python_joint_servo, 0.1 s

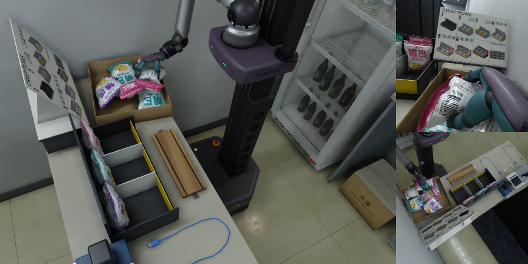R joints 83 77 18 114 -82 -49 20, 385 -179 967, 43 44 -78, 90 -25 36, 66, tips 16 0 125, 21 81 125, 4 81 125, -12 81 122, -28 81 109. Torso joints 918. Base. Camera 683 838 1896, -32 -55 -77, -90 42 8
arm.servo_j([1.442, 1.349, 0.314, 1.990, -1.438, -0.850, 0.353])
arm.gripper.move(0.066)
arm.move_thumb(0.016, 0.000, 0.125)
arm.move_index(0.021, 0.081, 0.125)
arm.move_middle(0.004, 0.081, 0.125)
arm.move_ring(-0.012, 0.081, 0.122)
arm.move_little(-0.028, 0.081, 0.109)
torso.move(0.918)
base.move(0.000, 0.000, 0.000)

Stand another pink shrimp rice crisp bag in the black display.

arm.servo_j([1.446, 1.338, 0.315, 2.000, -1.439, -0.851, 0.355])
arm.gripper.move(0.052)
arm.move_thumb(0.015, 0.002, 0.125)
arm.move_index(0.021, 0.080, 0.125)
arm.move_middle(0.004, 0.079, 0.125)
arm.move_ring(-0.012, 0.076, 0.122)
arm.move_little(-0.027, 0.078, 0.109)
